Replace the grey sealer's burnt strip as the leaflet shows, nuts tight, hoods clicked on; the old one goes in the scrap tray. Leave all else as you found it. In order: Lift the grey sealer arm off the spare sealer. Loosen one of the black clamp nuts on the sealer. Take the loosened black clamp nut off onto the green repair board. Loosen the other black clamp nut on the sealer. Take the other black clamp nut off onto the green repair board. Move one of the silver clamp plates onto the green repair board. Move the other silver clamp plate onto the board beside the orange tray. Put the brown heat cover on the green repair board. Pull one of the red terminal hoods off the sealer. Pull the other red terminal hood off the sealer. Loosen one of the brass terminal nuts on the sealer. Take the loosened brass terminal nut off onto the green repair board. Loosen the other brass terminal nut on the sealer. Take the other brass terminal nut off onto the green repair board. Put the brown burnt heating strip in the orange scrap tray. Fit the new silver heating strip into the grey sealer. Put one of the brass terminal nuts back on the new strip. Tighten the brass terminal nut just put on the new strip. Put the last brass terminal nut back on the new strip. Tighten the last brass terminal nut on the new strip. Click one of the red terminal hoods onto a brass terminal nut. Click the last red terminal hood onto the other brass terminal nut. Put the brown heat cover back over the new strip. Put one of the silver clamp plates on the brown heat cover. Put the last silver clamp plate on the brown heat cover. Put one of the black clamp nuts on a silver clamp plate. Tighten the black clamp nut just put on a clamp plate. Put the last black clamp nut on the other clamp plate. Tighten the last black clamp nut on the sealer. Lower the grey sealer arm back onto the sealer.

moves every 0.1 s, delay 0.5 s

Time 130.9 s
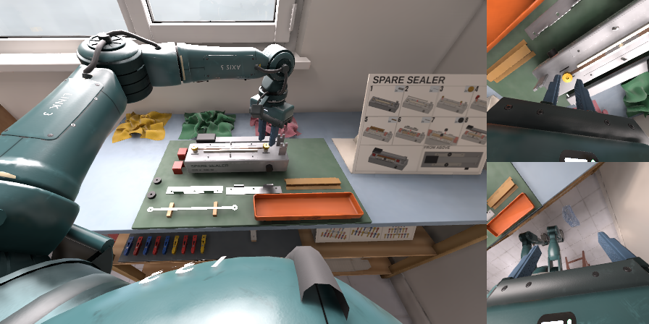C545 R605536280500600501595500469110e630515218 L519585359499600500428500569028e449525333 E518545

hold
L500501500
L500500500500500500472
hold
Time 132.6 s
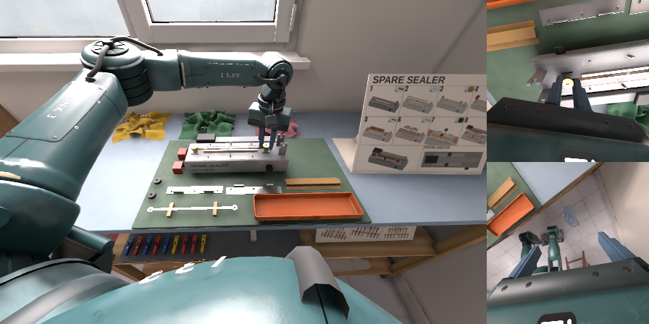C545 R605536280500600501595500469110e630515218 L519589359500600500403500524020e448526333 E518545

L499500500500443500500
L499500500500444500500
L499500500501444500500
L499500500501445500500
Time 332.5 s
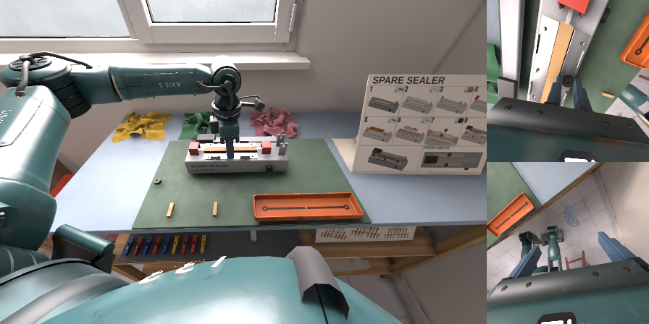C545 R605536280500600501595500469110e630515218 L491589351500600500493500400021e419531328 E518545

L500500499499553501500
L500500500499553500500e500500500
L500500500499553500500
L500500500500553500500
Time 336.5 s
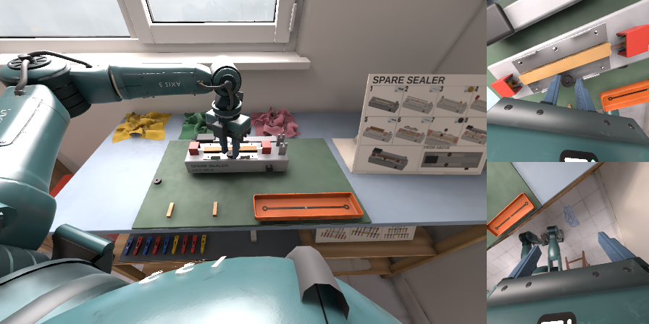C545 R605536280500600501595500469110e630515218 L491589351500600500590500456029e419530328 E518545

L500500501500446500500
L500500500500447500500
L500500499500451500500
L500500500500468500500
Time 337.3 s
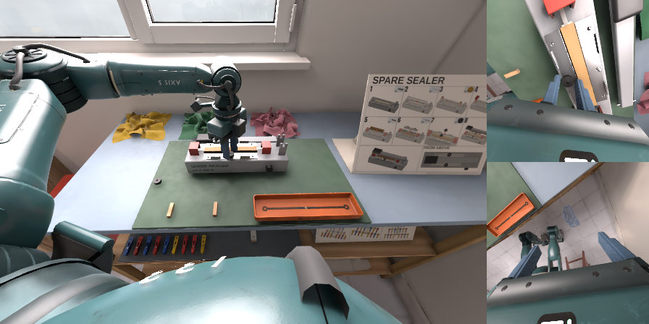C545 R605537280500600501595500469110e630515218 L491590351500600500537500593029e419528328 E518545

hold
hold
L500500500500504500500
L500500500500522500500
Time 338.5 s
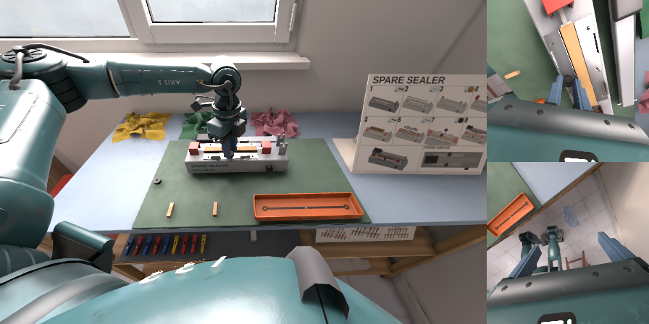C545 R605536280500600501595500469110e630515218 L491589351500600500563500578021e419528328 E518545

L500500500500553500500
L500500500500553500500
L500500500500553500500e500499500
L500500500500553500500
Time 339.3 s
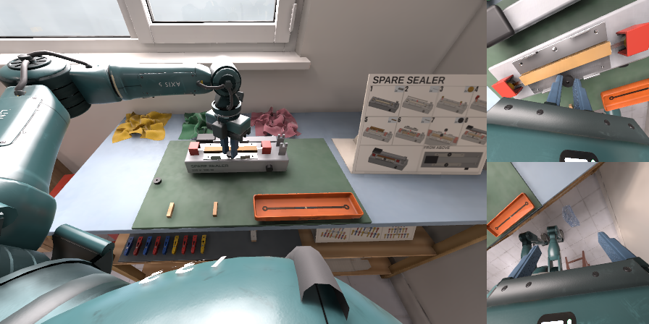C545 R605536280500600501595500469110e630515218 L491589351500600499578500438021e419531328 E518545

L500500500500553500500e501498500
L500500499500553500500
L500500499500553500500
L500500499500553500500
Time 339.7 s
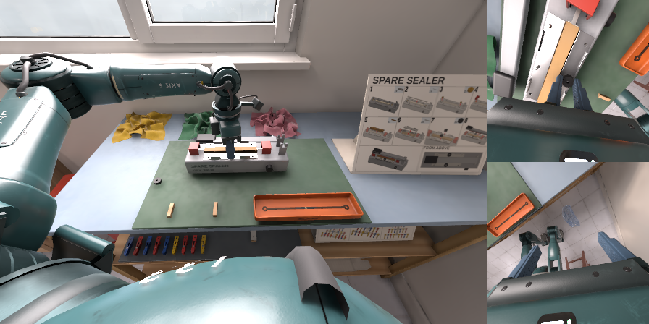C545 R605537280500600501595500469110e630515218 L491590351500600499513499401021e419531328 E518545

L500500499500554501500
L500500499500553501500
L500500499499553501500
L500500499499553500500e500500500
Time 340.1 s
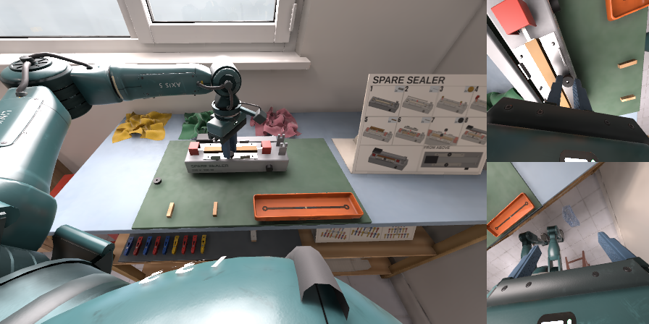C545 R605536280500600501595500469110e630515218 L491589351500600500439500421021e419531328 E518545

L500500499499553500500
L500500499500554500500
L500500499500550501500
L500500499500531501500
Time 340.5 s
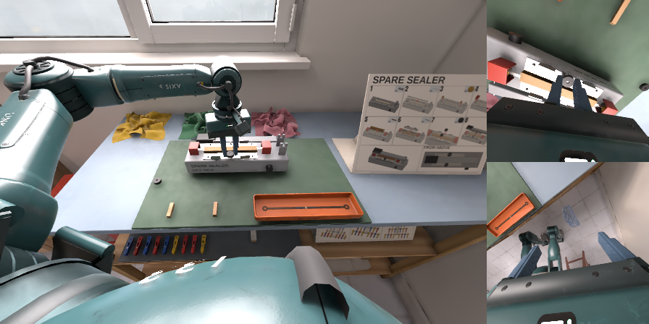C545 R605536280500600501595500469110e630515218 L491589351499600501401500486021e419533328 E518545

L500500500500512500500
hold
hold
L500500500500500500510
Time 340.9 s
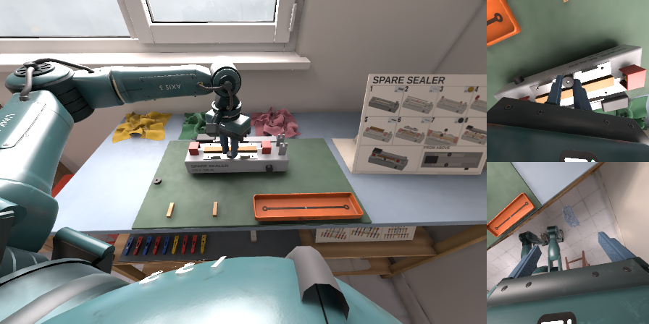C545 R605536280500600501595500469110e630515218 L491589351500600500420500560021e419533328 E518545

L500500500500500500508
hold
hold
L500500500500496500500
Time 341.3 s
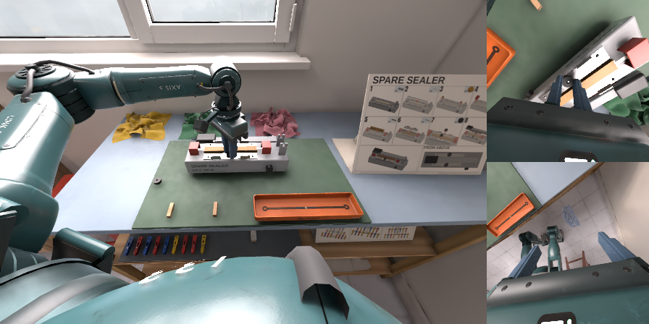C545 R605536280500600501595500469110e630515218 L491589351500600501439500580021e419534328 E518545

L500500500500478500500
L500500500500459500500e501496500
L500500500500450500500
L500500500500448500500
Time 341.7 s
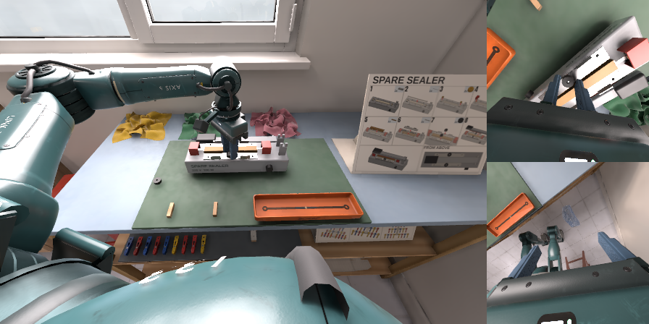C545 R605536280500600501595500469110e630515218 L491590351500600500440500580029e419534328 E518545

L500500500500447500500
L500500500500447499500
L500500499500448499500e501496500
L500500499500447500500
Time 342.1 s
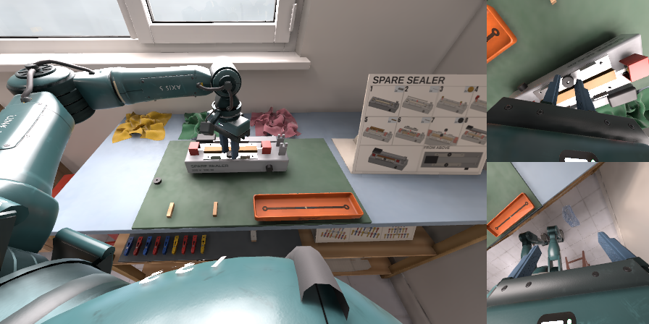C545 R605536280500600501595500469110e630515218 L491589351500600500418500557029e419533328 E518545

L500499500500447500500
L500500500500447500500
L500500500500447500500
L500500500500448500500e501497500
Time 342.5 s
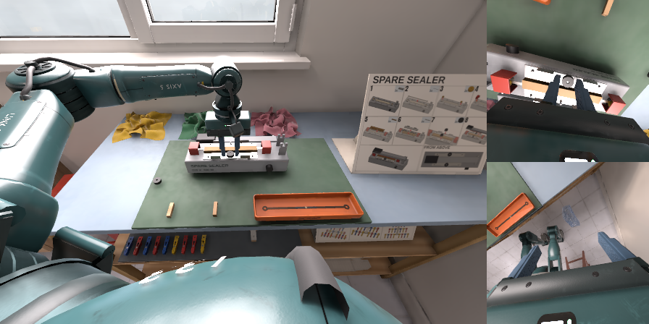C545 R605536280500600501595500469110e630515218 L491589351499600500401499484029e419533328 E518545

L500500500500448499500
L500500500501447499500
L500500500500447500500
L500500500500447500500e501496500
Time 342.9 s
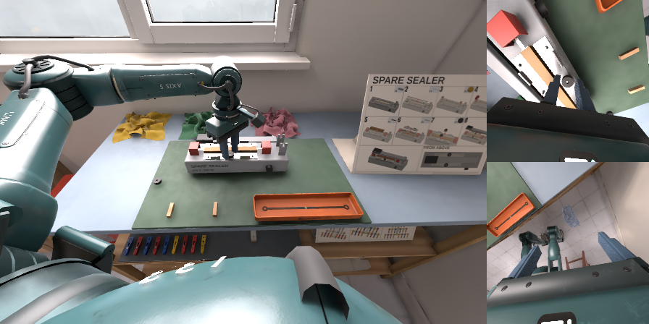C545 R605536280500600501595500469110e630515218 L491590351499600500441499420029e419532328 E518545

L500500500500447500500
L500500500500447500500
L500500500500447500500
L500500500500447500500
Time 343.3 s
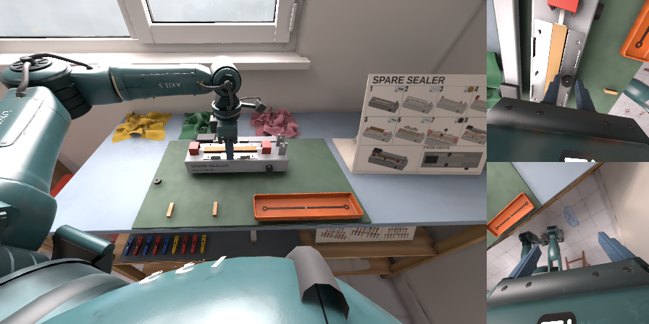C545 R605536280500600501595500469110e630515218 L491589351500600500513500401029e419531328 E518545

L500500500500448500500e499495499
L500500500500447500500
L500500500500447500500
L500500500501451500500
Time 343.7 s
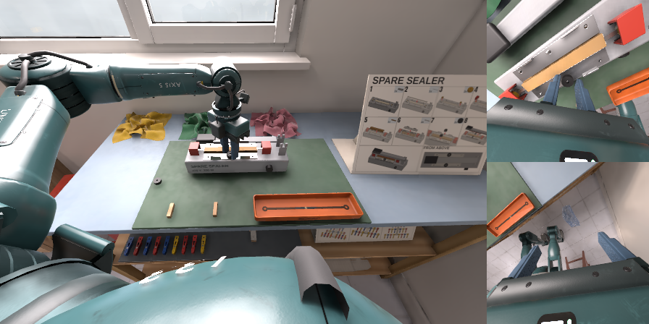C545 R605537280500600501595500469110e630515218 L491590351500600499579500438029e419531328 E518545

L500500500501469500500
L500500500500488500500
hold
L500500501500500500471
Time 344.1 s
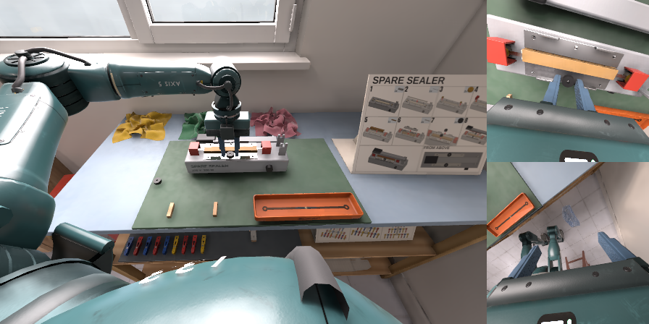C545 R605537280500600501595500469110e630515218 L491590351500600499599500512029e419529328 E518545

hold
hold
hold
hold
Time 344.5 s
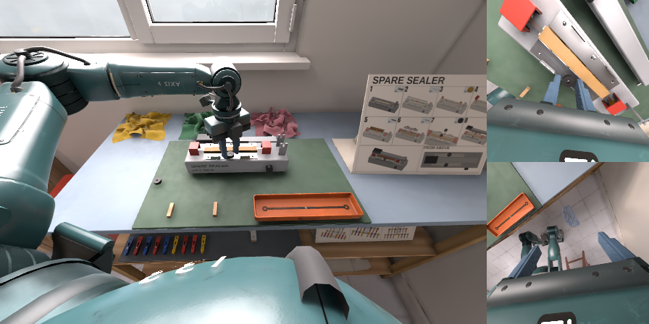C545 R605536280500600501595500469110e630515218 L491590351500600500583500555029e419529328 E518545

hold
L500500500500522500500
L500500500500543500500
L500500500500552500500e500500500
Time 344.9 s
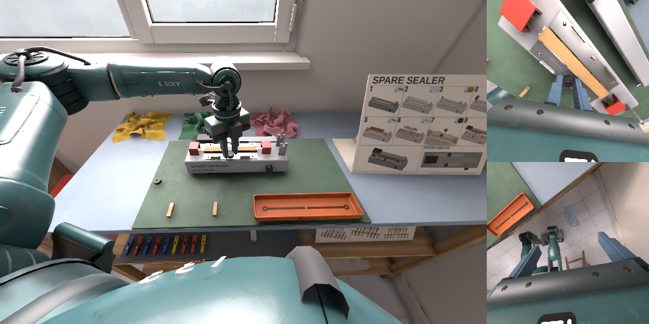C545 R605536280500600501595500469110e630515218 L491590351500600500583500556021e419529328 E518545

L500500500500552500500
L500500500500552500500
L500500500500552501500
L500500500500552501500
L500500500500553500500
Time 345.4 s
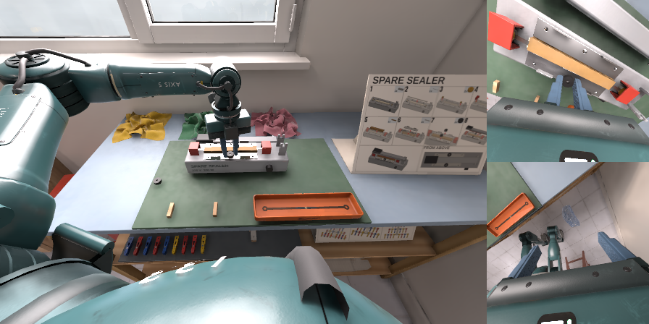C545 R605536280500600501595500469110e630515218 L491590351500600500598500518021e419530328 E518545

L500500500500552500500e501498500
L500500500500552500500
L500500499500552500500
L500500499500551500500
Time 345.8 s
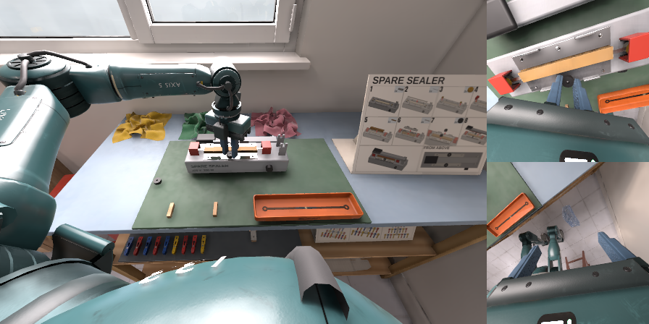C545 R605537280500600501595500469110e630515218 L491590351500600500584500445021e419530328 E518545

L500500499500540500500
L500500499500529500500
L500500499500523500500
L500500499500522500500
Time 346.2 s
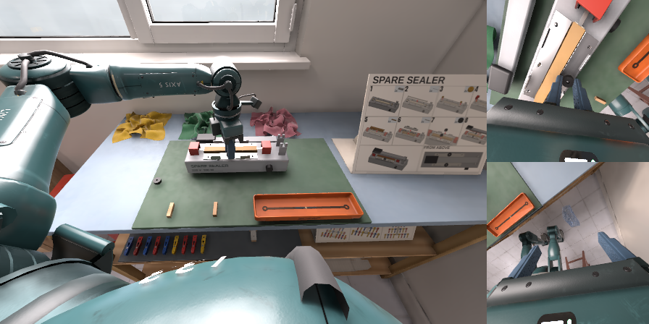C545 R605536280500600501595500469110e630515218 L491590351500600500523500403021e419530328 E518545

L500500499500522500500
L500500499500521500500
L500500499500516500500
L500500499500511501500
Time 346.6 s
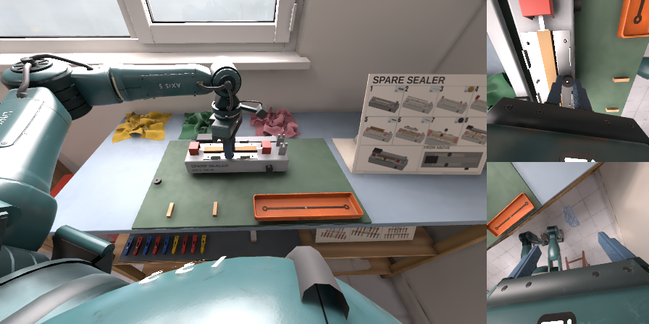C545 R605536280500600501595500469110e630515218 L491590351500600500470500405021e419532328 E518545

L500500499500508501500
L500500500500498500500
hold
hold
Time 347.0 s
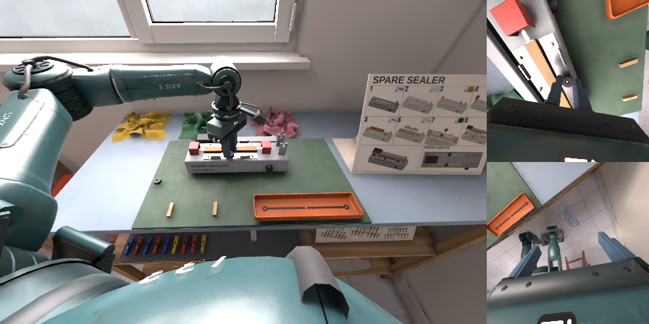C545 R605536280500600501595500469110e630515218 L491590351500600500443500418021e419532328 E518545

hold
hold
L500500500500499500510
L500500500500500500509
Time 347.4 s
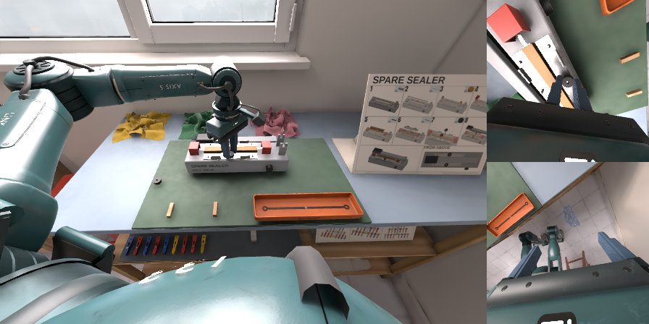C545 R605536280500600501595500469110e630515218 L491590351500600500440500420021e419532328 E518545

hold
hold
L499498500500499500500
L498493500500498500500
L493487498500493500500
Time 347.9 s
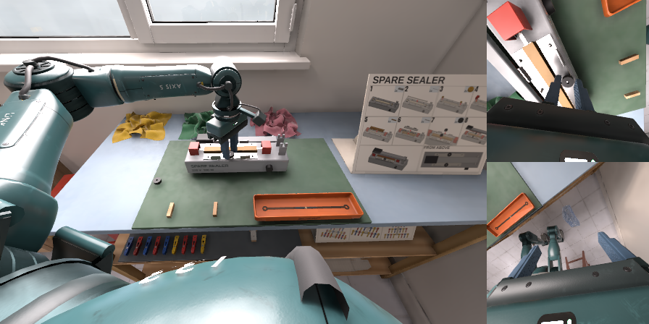C545 R605536280500600501595500469110e630515218 L491590351500600500441500420030e419533328 E518545

L483483496500484499500
L470483493500474499500
L456488491500465500500
L447495488500459500500
L443499487500457500500
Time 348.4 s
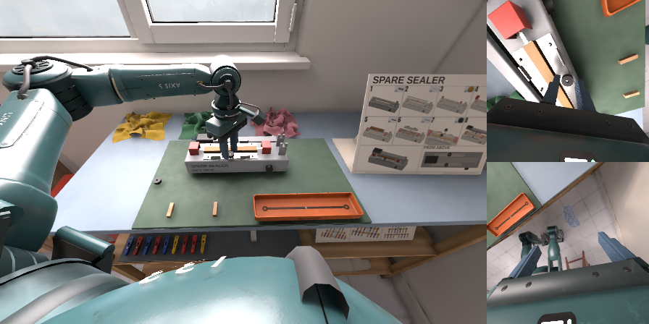C545 R605536280500600501595500469110e630515218 L491588351500600500441500419030e419532328 E518545

L444502488499457500500
L445506488499457500500
L448514488499456500500
L454525490500457500500
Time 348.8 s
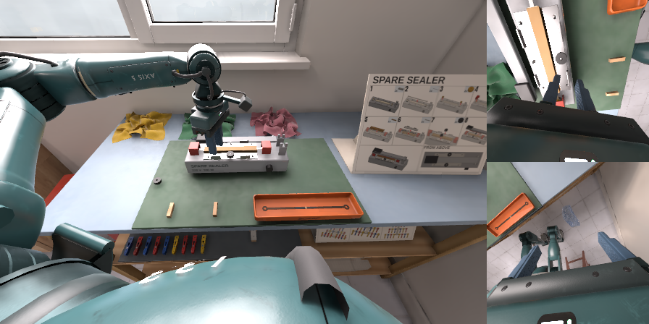C545 R605536280500600501595500469110e630515218 L479582348500600500473500404030e407530323 E518545

L460533492500459500500
L468534493500466500500
L478527495500476500500
L488518497500486501500
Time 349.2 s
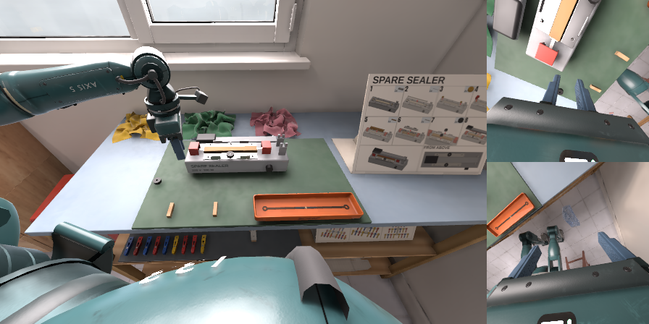C545 R605536280500600501595500469110e630515218 L455583343501600500536500407030e388534307 E518545

L495508499500494501500
L499503500
hold
hold
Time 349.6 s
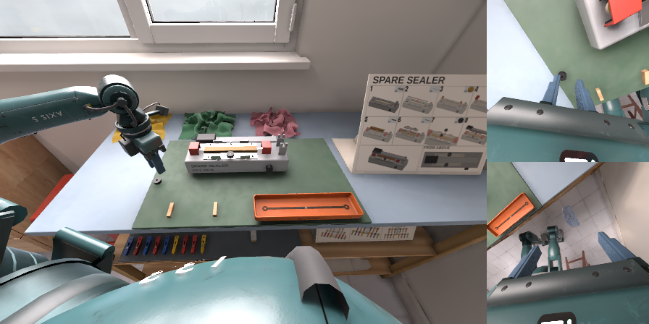C545 R605536280500600501595500469110e630515218 L437595340501600501581500441030e378538292 E518545

hold
hold
hold
hold
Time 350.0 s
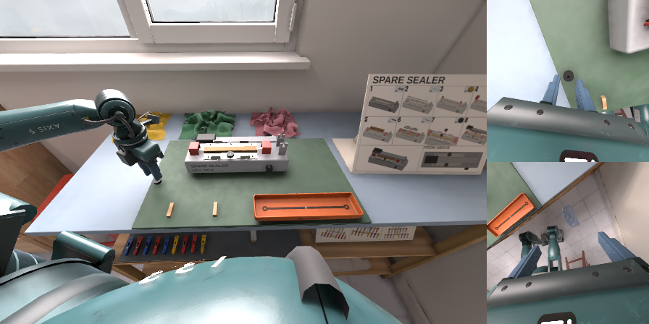C545 R605536280500600501595500469110e630515218 L434600339500600501588501453030e377539289 E518545

L500503500
L500507500
L501510500
L501511500
L500509501
L500506501
hold
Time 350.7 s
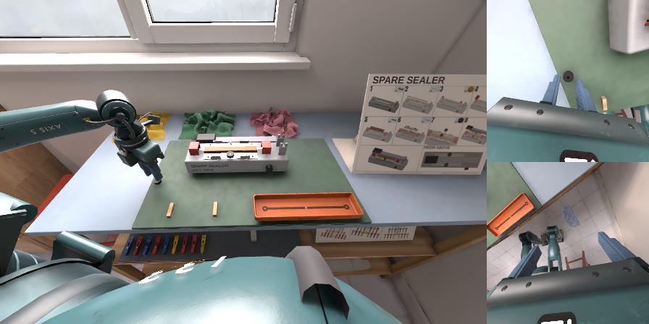C545 R605536280500600501595500469110e630515218 L434601339500600501588501453030e377539290 E518545

hold
L500500500500500500470
hold
hold
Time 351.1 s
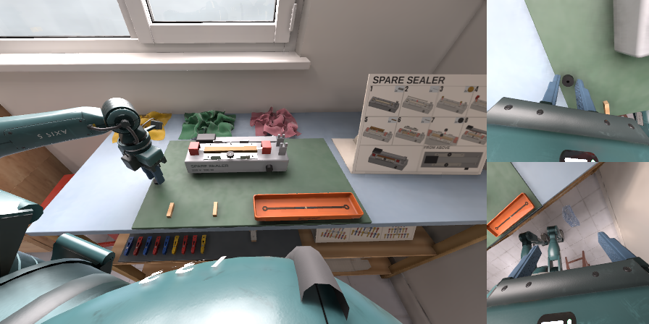C545 R605536280500600501595500469110e630515218 L434605339500600500588501453030e377540290 E518545

hold
hold
hold
L500496500
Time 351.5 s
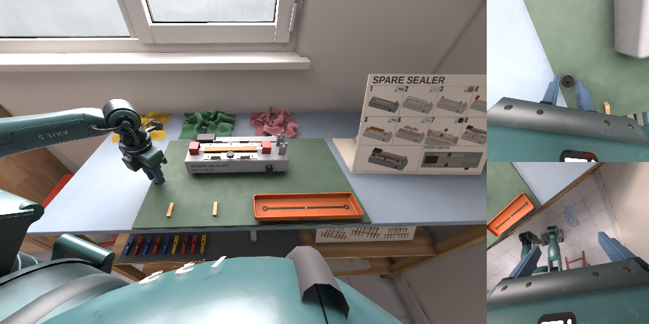C545 R605536280500600501595500469110e630515218 L434605339500600500588501453022e378540290 E518545

L501490500500499500500
L505480502500493499500
L510471505500485499500
Re500500500 L519463509499474500500e510490519
L527460513499464500500
L533464517500457500500
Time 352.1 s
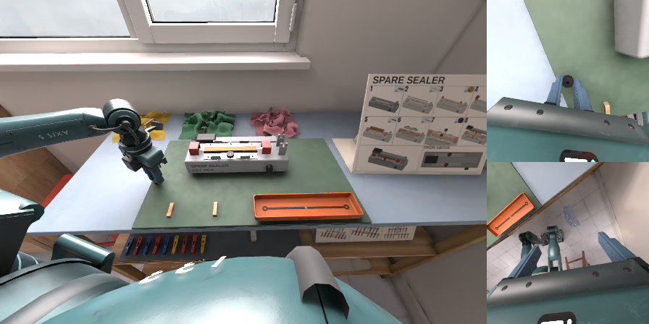C545 R605536280500600501595500469110e630515218 L434605339500600500588501453021e378540290 E518545

L538472518500454500500
L544482521500452500500
L548492524500452500500e538486538
L550498525500452500500
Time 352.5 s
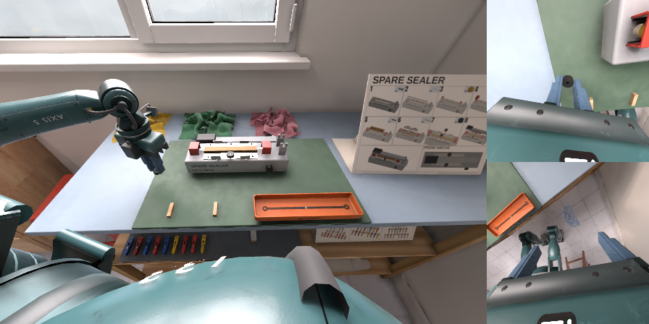C545 R605536280500600501595500469110e630515218 L439593341500600500596500473021e380538294 E518545

L551500525501452500500
L551505524501452500500
L548508523501455499500
L541510520501461499500
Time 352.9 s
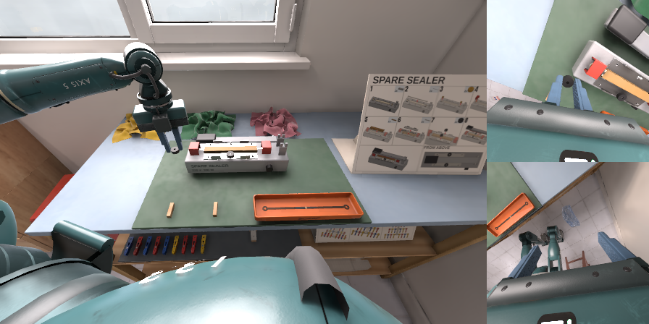C545 R605536280500600501595500469110e630515218 L455581349500600500593500538021e391532309 E518545

L530511516501470499500
L517509509501482499500
L507506504500492500500
hold
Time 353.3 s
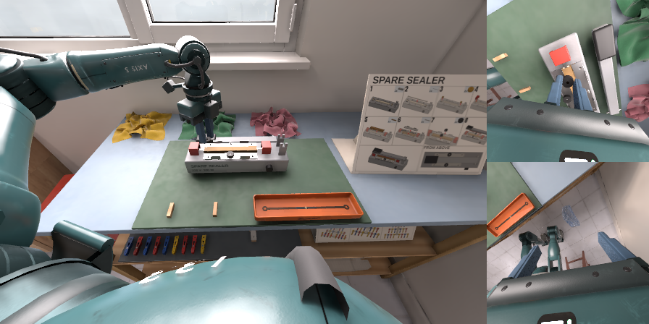C545 R605536280500600501595500469110e630515218 L476581359499600500547501588021e410528324 E518545

hold
L500500500
hold
hold
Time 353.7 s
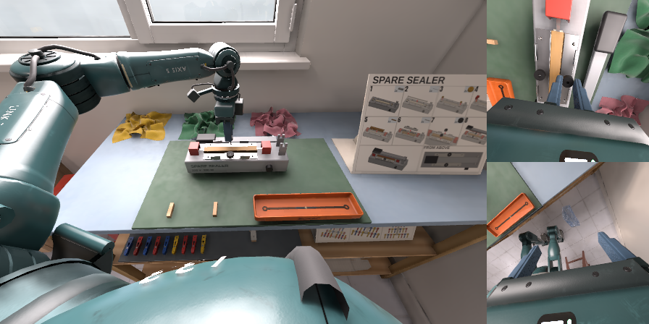C545 R605536280500600501595500469110e630515218 L490585366500600500504500600021e423529330 E518545

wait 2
L499501500
L499502500
L499504500
L500505500
L500505500e501497500
L500505500e501497500
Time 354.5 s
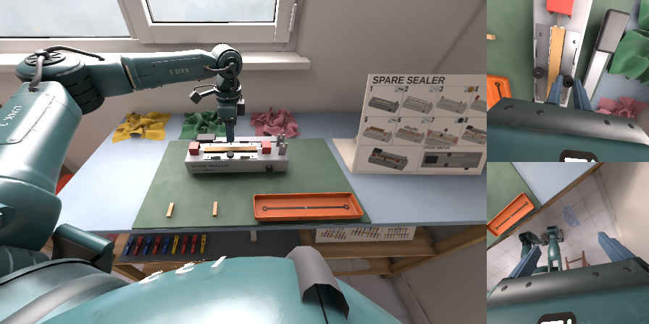C545 R605536280500600501595500469110e630515218 L491586366499600500502500600021e424530330 E518545

L500504500e500500500
L500505500e499503500
L500503500
L500500500
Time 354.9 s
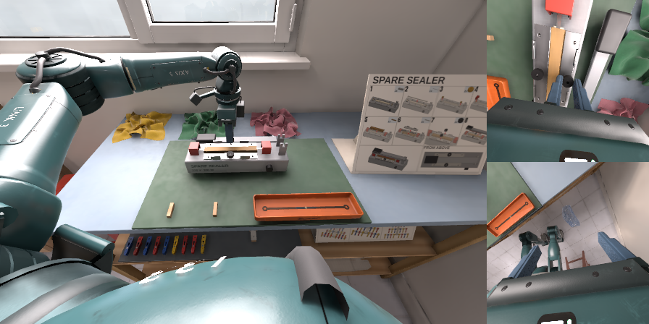C545 R605536280500600501595500469110e630515218 L490587366499600500502500600021e424530330 E518545

hold
hold
hold
hold
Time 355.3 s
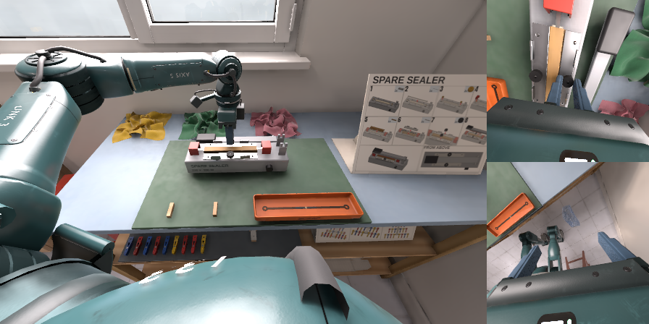C545 R605536280500600501595500469110e630515218 L490589366499600500502500600021e424530330 E518545

hold
L500500500500523500500
L500500500499546500500
L500500500499555500500
L500500500499556500500
L500500500500557500500
L500500499500557500500
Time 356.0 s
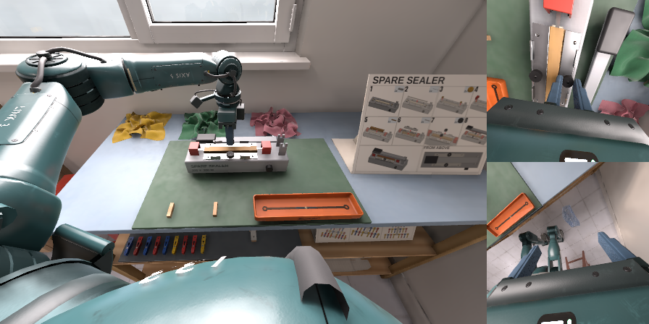C545 R605536280500600501595500469110e630515218 L490589366499600500505500600021e424530330 E518545

L499500499499557501500e501498500
L499500499499556501500
L499500499499557501500
L499500499499557501500
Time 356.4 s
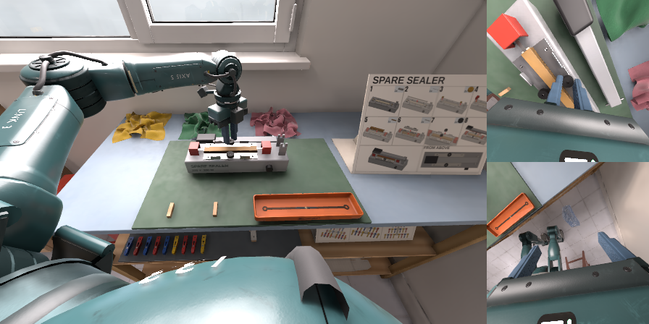C545 R605536280500600501595500469110e630515218 L490589366500600500576500565021e424531330 E518545

L499500499500556501500
L498500500500556500500
L498500500499558501500
L498500500499557501500
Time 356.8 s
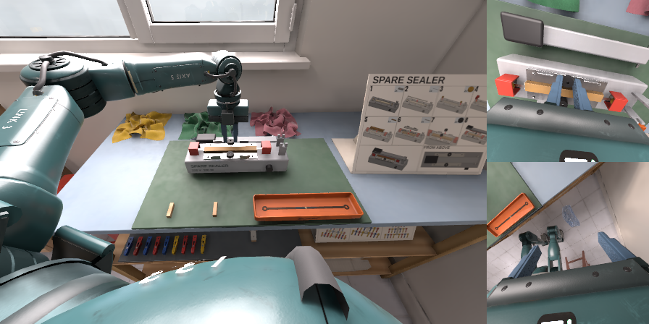C545 R605536280500600501595500469110e630515218 L491589366500600500599500488021e424531330 E518545

L498500500500557501500e500499500
L498501500500557501500
L498501500500557501500
L498501500499556501500
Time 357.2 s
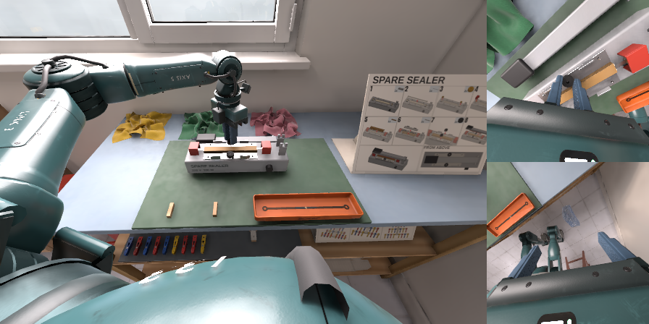C545 R605536280500600501595500469110e630515218 L491589366500600500558500419021e424533330 E518545

L498501500499557501500
L498501500500557501500
L498501501500557501500e500499500
L499501501500557501500
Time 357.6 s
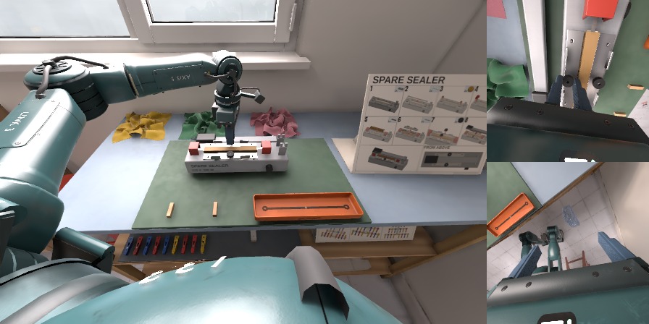C545 R605536280500600501595500469110e630515218 L491589366500600500479500402021e424533330 E518545

L499501501499557501500
L499501501499556501500
L499501501500557501500
L499501501500553501500
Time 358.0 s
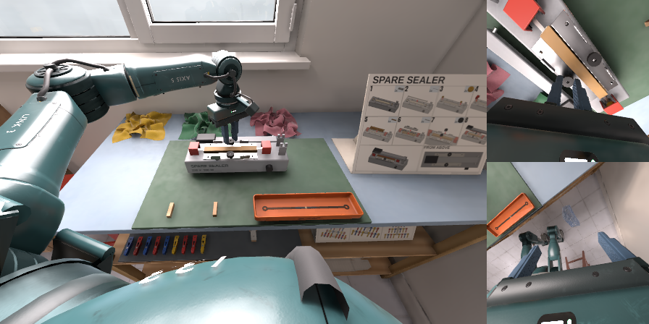C545 R605536280500600501595500469110e630515218 L491589366500600500413500450021e424534330 E518545

L499501501500534501500
hold
L499501500500502500500
hold
